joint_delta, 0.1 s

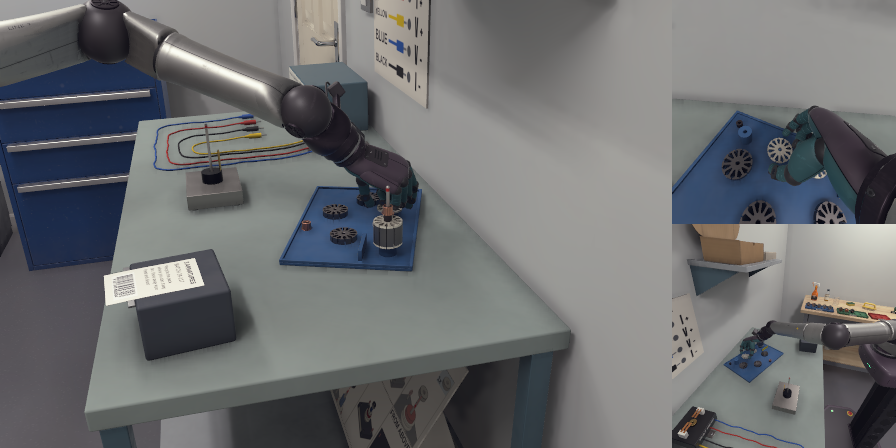R joints -27 86 -69 68 -62 -43 154, 781 -14 32, 19 36 -91, 89 -46 0, 32, tips 15 14 124, 15 80 125, 6 43 74, -10 40 66, -22 39 60. Torso joints 767. Base. Camera 386 -955 469, 27 86 -42, 95 -32 -4

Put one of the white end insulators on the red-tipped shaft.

R503515503492515507493499t500501500i500500500m500500500r501500500l501500499 T499 B500500500
